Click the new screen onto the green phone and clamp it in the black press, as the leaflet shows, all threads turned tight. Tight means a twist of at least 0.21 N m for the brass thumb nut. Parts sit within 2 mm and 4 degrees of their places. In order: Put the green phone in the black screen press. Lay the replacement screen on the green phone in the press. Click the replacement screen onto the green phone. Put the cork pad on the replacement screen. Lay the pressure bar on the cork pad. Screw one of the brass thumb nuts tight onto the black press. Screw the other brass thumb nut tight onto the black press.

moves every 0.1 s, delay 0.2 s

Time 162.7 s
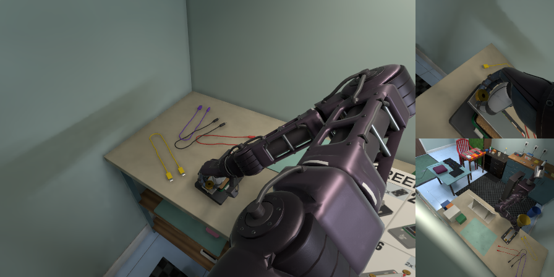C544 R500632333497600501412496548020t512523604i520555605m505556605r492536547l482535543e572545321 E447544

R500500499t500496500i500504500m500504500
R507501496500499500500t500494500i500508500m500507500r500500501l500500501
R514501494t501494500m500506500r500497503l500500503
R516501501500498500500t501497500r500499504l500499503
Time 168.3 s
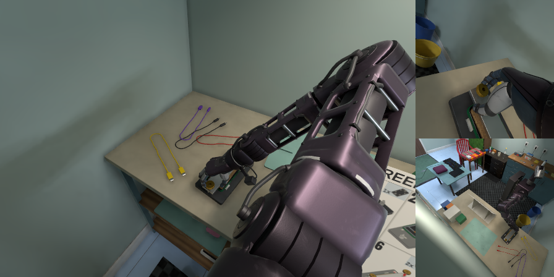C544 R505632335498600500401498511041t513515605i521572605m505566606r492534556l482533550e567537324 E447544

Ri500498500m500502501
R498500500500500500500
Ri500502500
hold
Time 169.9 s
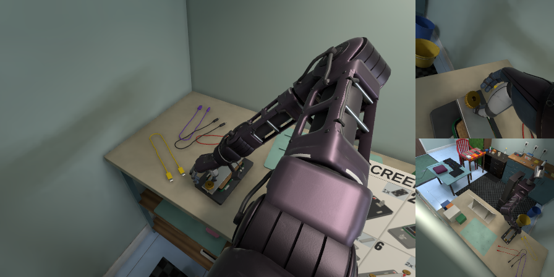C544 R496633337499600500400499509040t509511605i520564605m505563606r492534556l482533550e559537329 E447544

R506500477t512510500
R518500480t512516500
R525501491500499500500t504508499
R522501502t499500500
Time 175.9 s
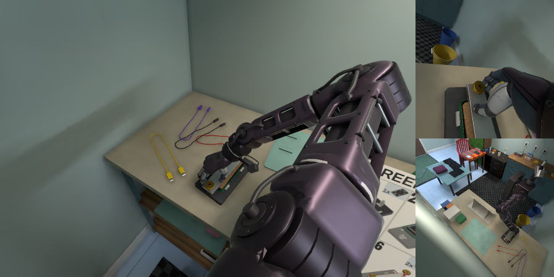C544 R503633338498600499401498483038t513515604i520568605m505563605r492534556l482533550e569545324 E447544

Ri500501500
R499501499
R499501500500499500500
hold
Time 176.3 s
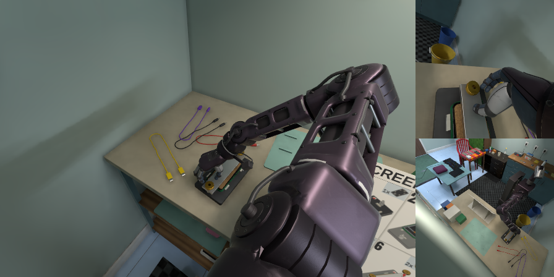C544 R500633340498600499401498484035t513515604i520562605m505563605r492534556l482533550e567546325 E447544

hold
hold
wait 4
R488501492
R479501484500499500500
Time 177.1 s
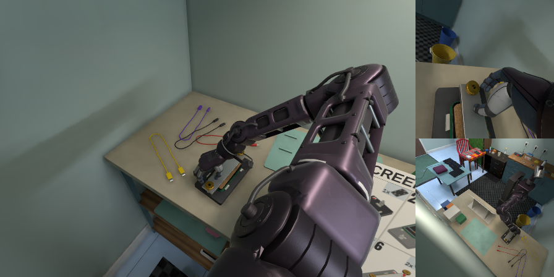C544 R500633340498600499402498483036t513515604i520564605m505564605r492534556l482533550e567546325 E447544

R483501479500498500500
R496500480
R502500478500498500500
R503501477t508506501
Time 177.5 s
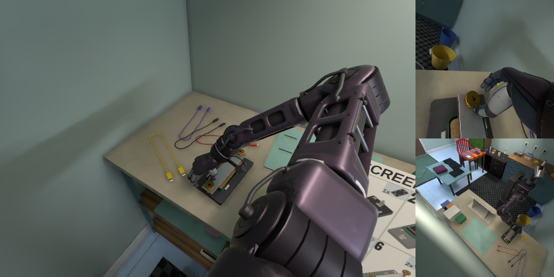C544 R495633335498600500402498482040t510512604i520564605m505564605r492534556l482533550e565547327 E447544

R512501479t512510501
R522500486500499500500t513516501
R526500499500498500500t505509500
R521501509t499501500
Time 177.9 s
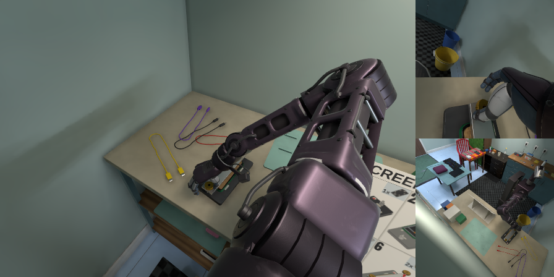C544 R497633328498600500402498480042t511510605i520564605m505564605r492534556l482533550e566544326 E447544

R509501517499498500500t497497500
R499501520t497497500
R495501526501499499500m499495499
R495502526501499499500m498491498
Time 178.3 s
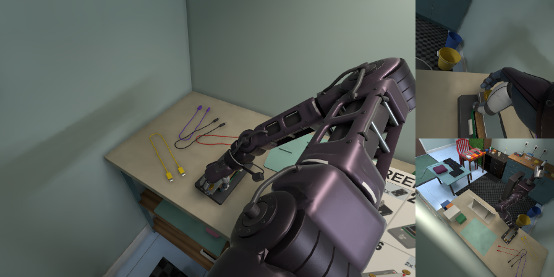C544 R505633330498600499403498477036t514517605i520564605m506568606r492534556l482533550e570543322 E447544

R490502521i499495500m499490498
R484502511500499500500i498490500m500496500
R476501495500498500500i499492500m500501501
R474500484i500499500
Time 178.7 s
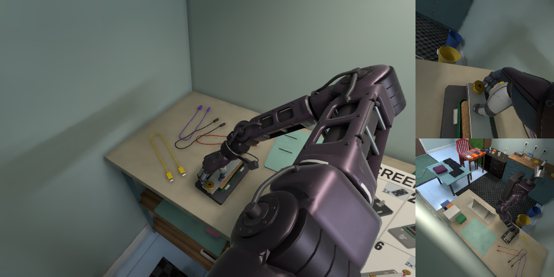C544 R502633339498600499403498475038t513515605i520568606m505562605r492534556l482533550e569546324 E447544

R485501479m500502500
R499501480500499500500
R504501479500498500500
R505501477t508504500
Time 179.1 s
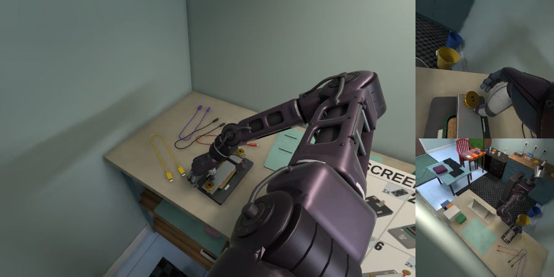C544 R495633335498600500404498473038t510513605i520562606m505563606r492534556l482533550e566549327 E447544

R514501479499498500500t514505501
R526500484t520510501
R526499498500499500500t516513500
R520501510500499500500t502503500
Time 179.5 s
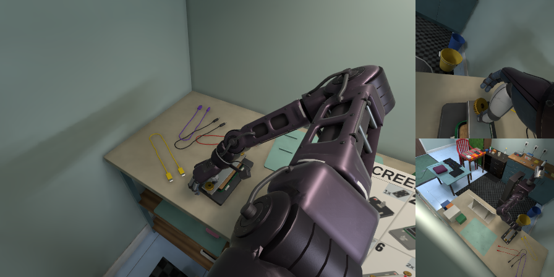C544 R497634328498600499405498470045t505506604i520563606m505563605r492534556l482533550e567546325 E447544

R507502519500498500500t496499500
R497501521
R493501526501499499500
R492502526500499499500m498492499
